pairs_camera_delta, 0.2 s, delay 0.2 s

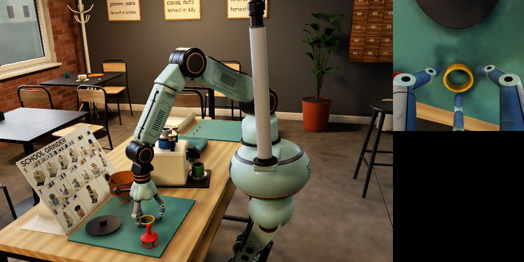R -178 309 1289, 4 95 32, 41 -31 86, 71, tips 0 -44 146, 38 22 147, -37 22 146. Base. Camera 738, -3 -94 -33

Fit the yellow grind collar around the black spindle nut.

position x=+0 y=+5 z=+2 rotation rx=-0.1 ry=+0.0 rz=+0.1 grip=-3 thumb thumb_x=+0 thumb_y=+6 thumb_z=+0 index index_x=-5 index_y=-3 index_z=+0 middle middle_x=+5 middle_y=-3 middle_z=+0
